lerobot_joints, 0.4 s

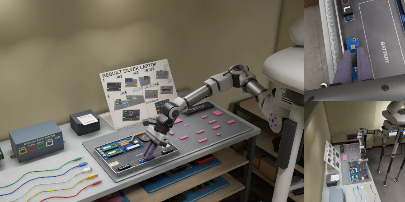R joints 25 97 -105 110 -86 38 -4, 657 348 42, 3 57 -82, 100 -6 0, 10. Torso joints 664. Base. Camera -431 1114 962, 72 -53 -44, -59 -81 0
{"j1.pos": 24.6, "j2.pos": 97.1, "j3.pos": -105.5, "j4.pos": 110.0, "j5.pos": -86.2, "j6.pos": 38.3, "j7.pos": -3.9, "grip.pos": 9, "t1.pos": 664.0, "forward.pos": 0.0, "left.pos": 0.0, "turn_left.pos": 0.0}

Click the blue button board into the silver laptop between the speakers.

{"j1.pos": 24.3, "j2.pos": 96.6, "j3.pos": -106.2, "j4.pos": 109.6, "j5.pos": -86.9, "j6.pos": 37.9, "j7.pos": -3.8, "grip.pos": 0, "t1.pos": 663.8, "forward.pos": 0.0, "left.pos": 0.2, "turn_left.pos": 0.0}
